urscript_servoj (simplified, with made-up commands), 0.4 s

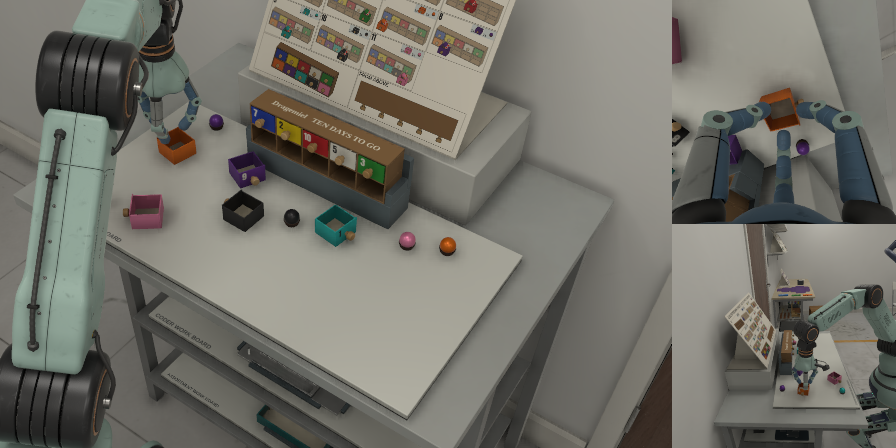R joints -38 20 78 -9 70 5, 451 317 871, 1 0 -100, 82 57 1, 35, tips 0 -26 147, 22 12 147, -23 13 147. Torso joints 60. Base. Camera -250 -589 1732, 57 43 -70, 63 -78 3
servoj([-0.6623, 0.3551, 1.3595, -0.1584, 1.2285, 0.0956])
rq_move(192)
set_thumb([0.000, -0.026, 0.147])
set_index([0.022, 0.012, 0.147])
set_middle([-0.023, 0.013, 0.147])
set_torso([0.060])
set_base([0.000, 0.000, 0.0000])

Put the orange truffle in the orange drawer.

servoj([-0.5011, 0.1837, 1.6028, -0.1262, 1.1419, 0.0462])
rq_move(191)
set_index([0.022, 0.013, 0.147])
set_base([0.000, 0.000, -0.0001])
